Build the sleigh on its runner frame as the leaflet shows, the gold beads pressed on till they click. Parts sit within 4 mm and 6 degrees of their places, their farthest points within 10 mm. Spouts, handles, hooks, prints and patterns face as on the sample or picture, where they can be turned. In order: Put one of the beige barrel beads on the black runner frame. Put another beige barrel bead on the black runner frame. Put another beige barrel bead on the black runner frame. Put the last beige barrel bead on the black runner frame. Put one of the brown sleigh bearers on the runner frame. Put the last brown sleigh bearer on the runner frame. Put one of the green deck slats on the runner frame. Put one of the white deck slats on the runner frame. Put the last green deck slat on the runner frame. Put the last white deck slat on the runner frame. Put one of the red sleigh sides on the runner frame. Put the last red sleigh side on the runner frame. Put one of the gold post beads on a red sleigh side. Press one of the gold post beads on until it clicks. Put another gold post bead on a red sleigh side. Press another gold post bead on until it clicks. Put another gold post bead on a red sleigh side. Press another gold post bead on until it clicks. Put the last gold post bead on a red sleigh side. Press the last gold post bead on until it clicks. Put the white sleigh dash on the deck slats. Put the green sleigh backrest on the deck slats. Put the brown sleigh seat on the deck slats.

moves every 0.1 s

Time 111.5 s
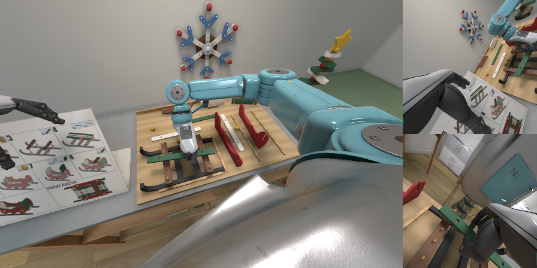C552 R491607309499600500517500402009t518530607i518563608m506545563e553555337 L409558292500600500481500402096t515512623i521394624m504394625e376526204 E465552

R517515490500488500500
R509510494500493500500
hold
hold
R500500501
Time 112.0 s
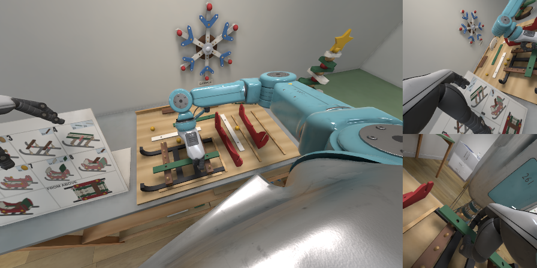C552 R496611306499600500529501404009t518530607i518563608m506545563e554557336 L409558292500600500481500402096t515512623i521394624m504394625e376526204 E465552

hold
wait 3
R499501499500500501500
R498502499501499501500
R499504499
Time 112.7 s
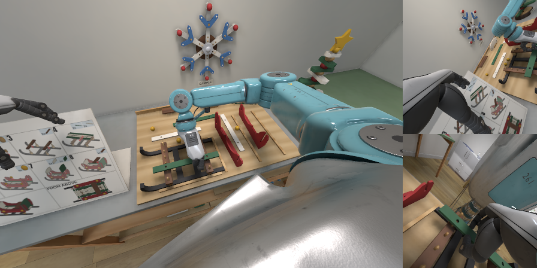C552 R495611306499600501529501404009t518530607i518563608m506545563e554557336 L409558292500600500481500402096t515512623i521394624m504394625e376526204 E465552

R500505500t499507496
R500506500
R500505500
R500505500
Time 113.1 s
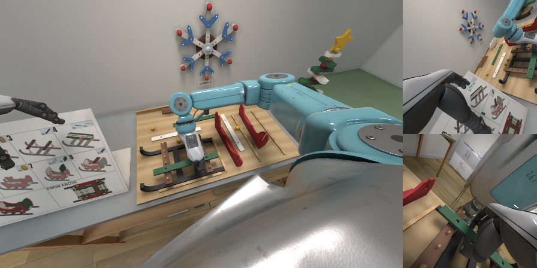C552 R495613306499600501529502404009t518530606i518563608m506545563e554558336 L409558292500600500481500402096t515512623i521394624m504394625e376526204 E465552

R500504500
hold
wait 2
Rt500504498i501495498
R500499500t499500500i500499500
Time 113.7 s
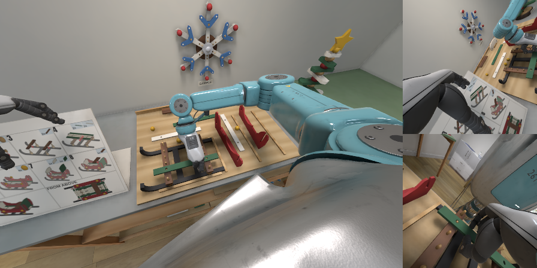C552 R495614306499600501529502404009t518530607i518563608m506545563e554559336 L409558292500600500481500402096t515512623i521394624m504394625e376526204 E465552

R500498500t500499500i500501500
R500498500t500498500i500502500
R500498500t500497500i500502499
R500498500t500497500i500503500
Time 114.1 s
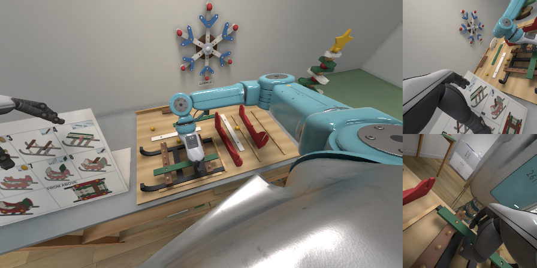C552 R495614306498600501529502404012t517528607i518565608m506545563e554558336 L409558292500600500481500402096t515512623i521394624m504394625e376526204 E465552

Rt499496500i499505500m500499504
Rm500499507
Rm500499507
Rt500499500m500500506
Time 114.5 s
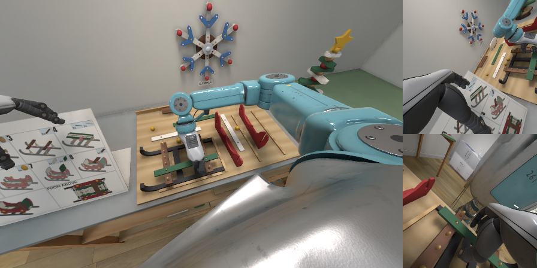C552 R495613306498600501529502404018t517524607i517570608m506543570e554558336 L409558292500600500481500402096t515512623i521394624m504394625e376526204 E465552

Rm500500504
Rm500500503 Li499500500m500507500
Li497500500m500533494
Li495500500m501555473
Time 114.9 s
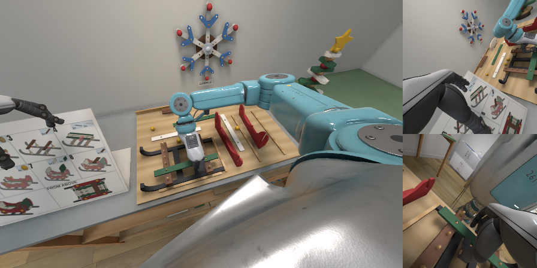C552 R495613306499600501529502404018t517524607i517570608m506543574e554558336 L409558292500600500481500402091t515512623i519394624m504418622e376526204 E465552

Li495500500m502550457
Lm502526462
Lm501508479
hold
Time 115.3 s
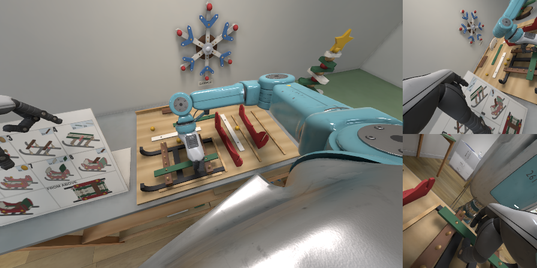C552 R495613306499600501529502404018t517524607i517570608m506543574e554558336 L409558292500600500481500402072t515512623i515395624m506456579e376526204 E465552

Lm500500494
Lm500500496
hold
hold
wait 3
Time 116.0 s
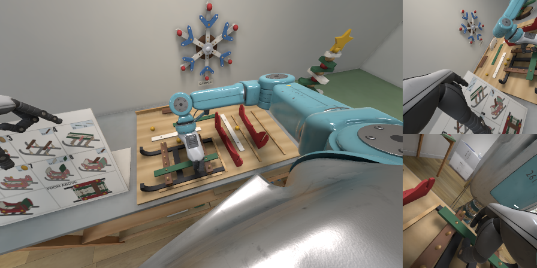C552 R495613306499600501529502404018t517524607i517570608m506543574e554558336 L409558292500600500481500402072t515512623i515395624m506457575e376526204 E465552

R502490507500505500500t500498500i500502500 L505494505500499500500t500498501i500508502
R503481515500510500500 L510490511500497500500t500493502i500513502
R505481522500515500500 L518496520500495500500t500488501i500516497
R506484525499517500500 L524506526500494500500t500488501i500512494
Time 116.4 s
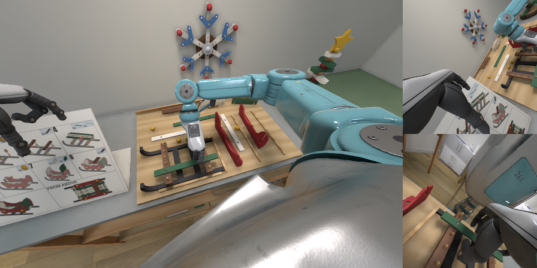C552 R497607311499600501517502401021t517522607i517572608m506543574e559555336 L413555297500600500485500401059t515506624i515409625m506457575e377524210 E465552

R506487527499518500500 L527514528500494500500t500490500i500510487
R506488527500518500500 L527518528500493500500i501511486
R506489526500518500500 L527520528500493500500t500498497i501510489e513499535
R506490526500518500500e516490498 L526521528500493500500t500495492i501509495
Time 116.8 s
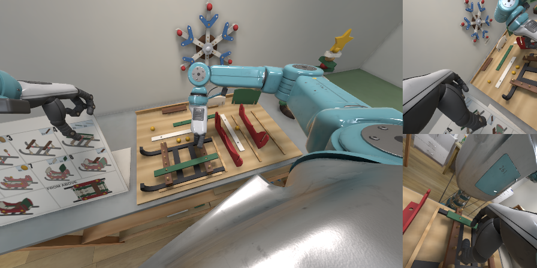C552 R500601324499600501486501401021t517522607i517572608m506543574e568552335 L426563310500600499497499400040t515495624i516425608m506457575e382523225 E465552

R506491527500517500500e515490498 L526521528501493500500t500490485i500502499
R506491527500518500500 L526522527501493500500t500490484i500504500
R507492527500518500500 L525523527500494500500t501490489i500502500
R506492526500518500500 L525524526500494500500t501490495
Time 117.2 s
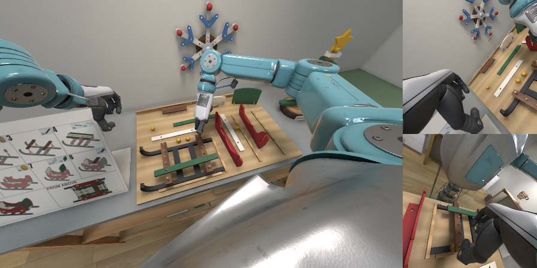C552 R502598334499600501464501407021t517522607i517572608m506543574e574548334 L436572321500600499506499400026t516483608i517429608m506457575e390526240 E465552

R506492526500518500500 L524525525500494500500t500496499i501506498m500500499
R506492527500518500500 L523526525501494500500t500501500i500501500
R506491527500517500500 L523528524501494500500t501499500e526513527
R506492527500517500500 L522529523500494500500t501497500e527514525
